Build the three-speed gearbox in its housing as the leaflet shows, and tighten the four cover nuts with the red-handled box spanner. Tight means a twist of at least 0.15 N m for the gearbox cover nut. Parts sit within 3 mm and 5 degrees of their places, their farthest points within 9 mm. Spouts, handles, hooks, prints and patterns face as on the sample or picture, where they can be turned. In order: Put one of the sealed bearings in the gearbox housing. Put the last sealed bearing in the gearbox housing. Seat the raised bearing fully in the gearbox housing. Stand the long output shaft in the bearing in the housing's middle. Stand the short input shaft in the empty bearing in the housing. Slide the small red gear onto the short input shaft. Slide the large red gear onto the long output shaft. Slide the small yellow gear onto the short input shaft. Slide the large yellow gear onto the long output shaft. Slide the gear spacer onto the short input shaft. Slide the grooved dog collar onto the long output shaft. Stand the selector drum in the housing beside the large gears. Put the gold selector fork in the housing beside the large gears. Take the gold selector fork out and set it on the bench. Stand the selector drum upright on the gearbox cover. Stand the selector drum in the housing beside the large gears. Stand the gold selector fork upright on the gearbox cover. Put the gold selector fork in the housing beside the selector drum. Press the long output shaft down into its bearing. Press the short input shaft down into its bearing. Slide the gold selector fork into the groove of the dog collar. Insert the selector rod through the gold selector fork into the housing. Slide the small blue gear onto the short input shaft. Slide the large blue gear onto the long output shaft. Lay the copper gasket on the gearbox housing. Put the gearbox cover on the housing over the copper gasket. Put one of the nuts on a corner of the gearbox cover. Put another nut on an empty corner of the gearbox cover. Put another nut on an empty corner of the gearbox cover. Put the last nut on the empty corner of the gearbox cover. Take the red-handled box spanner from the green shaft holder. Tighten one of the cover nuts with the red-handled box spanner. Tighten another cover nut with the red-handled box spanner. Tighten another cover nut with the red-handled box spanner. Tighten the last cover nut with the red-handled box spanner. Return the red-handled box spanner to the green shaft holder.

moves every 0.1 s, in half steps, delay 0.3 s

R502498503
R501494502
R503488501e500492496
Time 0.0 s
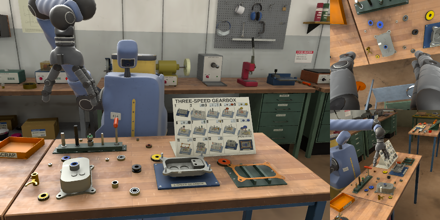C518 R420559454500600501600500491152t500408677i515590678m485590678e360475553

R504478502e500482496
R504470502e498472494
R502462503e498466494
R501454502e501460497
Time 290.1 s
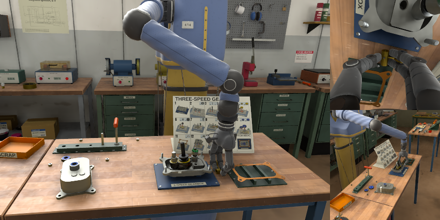C518 R562632468500600502469498595016t500480677i515519678m485518678e474494505

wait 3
R501494502
R501492502
R502488503
R502486503
R503484501
R503482501
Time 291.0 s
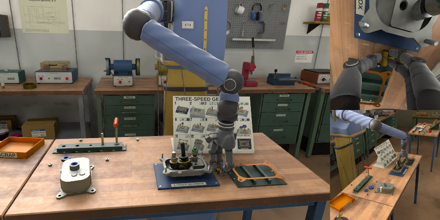C518 R562632468500600502469498595015t500481676i515519678m485518677e474493505

hold
R502494503
hold
hold
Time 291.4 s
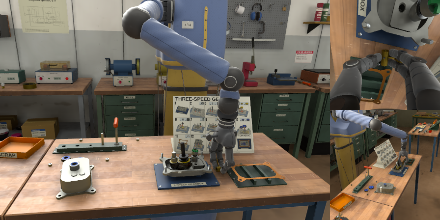C518 R562629468500600502469498595015t500481676i515519678m485518677e474492504

R502480503
R502460503
R501430502
R501408502
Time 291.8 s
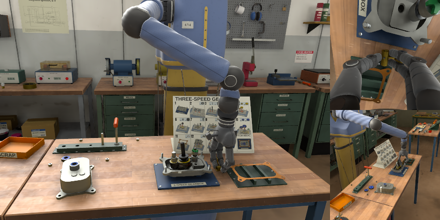C518 R562629468500600502469498595015t500481676i515519678m485518677e474492504

R500396500500498500500
R497398495497496499500
R490404480493490500500
R479414464487482499500
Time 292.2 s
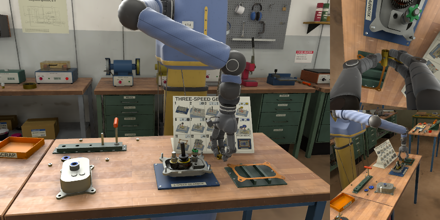C518 R562613468500600502469499595015t500481676i515519678m485518677e470484504

R465428446483476496500e459440507
R454446437479472497500
R441464431475468497500
R434480435473468499500
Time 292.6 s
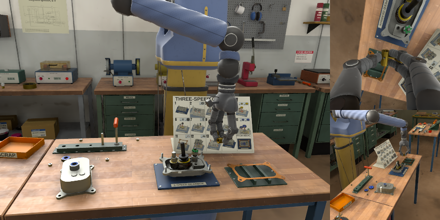C518 R559594462502600494459506591015t500481676i515519678m485518677e464471504

R427490438471472500500
R424494445469476501500
R417498453468480502500
R413500461469484503500e416500533
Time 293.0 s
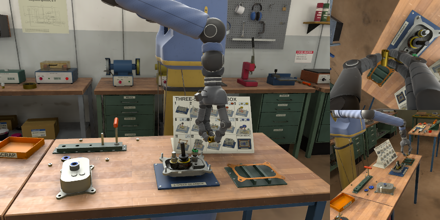C518 R545588446507597477440522577015t500481676i515519678m485518677e450462507

R408504469468488506500i500486495
R405506475468492509500
R405510483469494511500
R403516489468498513500e435518532
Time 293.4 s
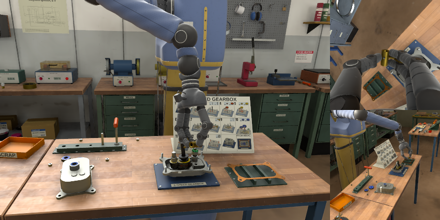C518 R527588435509590457429537561015t500481676i515519678m485518677e432461513

R404514495469502515500e446514528
R406512501471504518500e441538534
R406514509471508521500e440558536
R404516514472512523500e458546527
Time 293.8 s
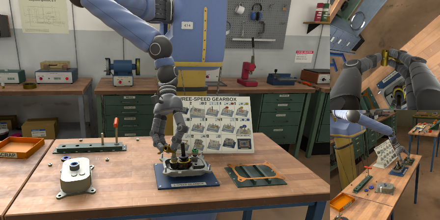C518 R506590430504578437424543549015t500481676i515519678m485518677e417463521

R407514518474514526500e472544523
R411516524475516528500e471556521
R411518529479520530500
R414516532480522532500
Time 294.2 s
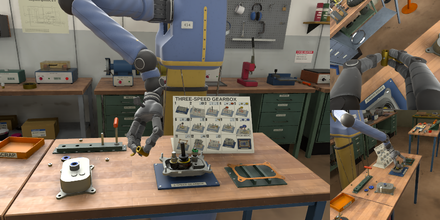C518 R484593431488563423420540545015t500481676i515519678m485518677e405470528

R427514531483520530500
R439514530489520526500
R448510526489520524500
R452512526491518523500
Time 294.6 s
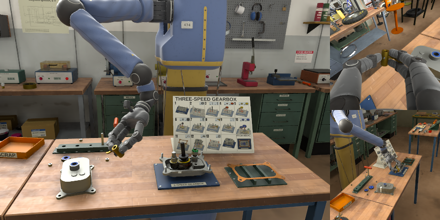C518 R464597437465546418419530551015t500481676i515519678m485518677e401482531

R458510527492516522500e484584541
R461508528494516520500e484566539
R462508529494516520500e493550526
R450514537493522526500e500552522
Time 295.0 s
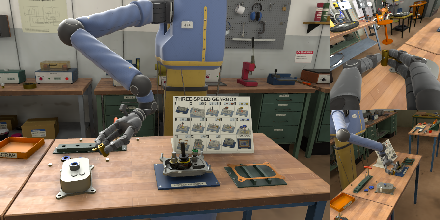C518 R452599442448534421422520560015t500481676i515519678m485518677e397503539

R437522546495528532500e504558521
R438538545496528531500
R455550534497520525500t500514495
R477542520498512516500
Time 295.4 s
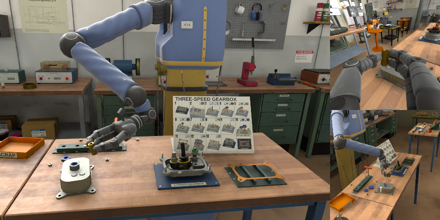C518 R440602449432521430430509571015t500481676i515519678m485518677e393518548

R494526509
R502510503
hold
hold
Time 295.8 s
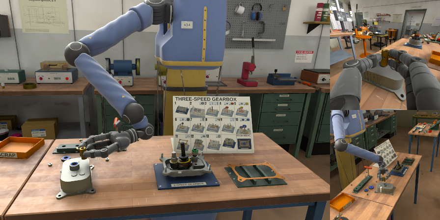C518 R431611455421509439439500579015t500480676i515519678m485518677e397528550

hold
hold
hold
hold
hold
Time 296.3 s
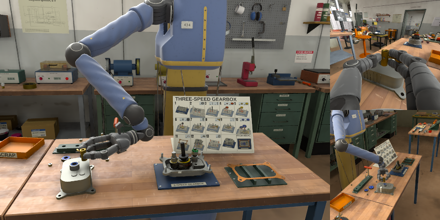C518 R431612455421509439439500579015t500480676i515519678m485518677e398529550

R502502506498494504500
R499510510494490506500
R498512508496492505500
R500508504
R501504502
hold
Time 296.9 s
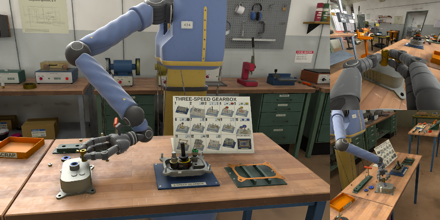C518 R431614456423506436436500577015t500480676i515519678m485518677e399527548

R502496503
hold
hold
R504500502
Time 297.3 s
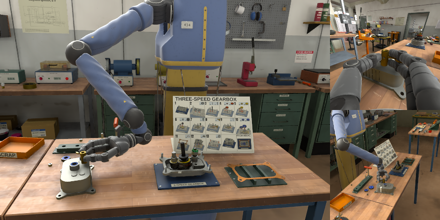C518 R431616456424505435435500576015t500480676i515519678m485518677e400527547

R504506502
R503508501
R501508502
R502506503
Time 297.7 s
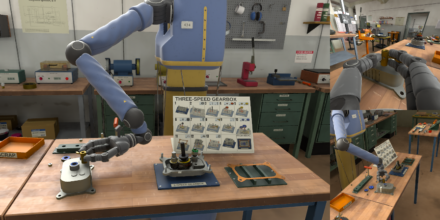C518 R431616456424505435435500576015t500480676i515519678m485518677e400527547

R502506503
R501496502
hold
hold
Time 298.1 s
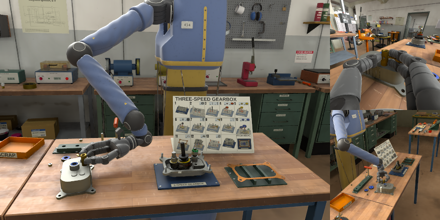C518 R431618456424505435435500576015t500480676i515519678m485518677e401528546

hold
hold
R502496503
Rt500511496i500489496m500492497
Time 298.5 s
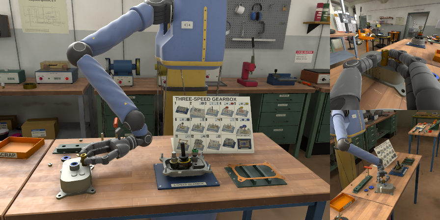C518 R431618456424505435435500576015t500480677i515519678m485518677e401528546

Rt500504499i500496499m500497499
Rt500499500i500501500m500501500
Rt500498500i500502500m500502500
Rt500497500i500503500m500504500
Rt500497500i500504500m500505500
Rt500490499i500510500m500513500
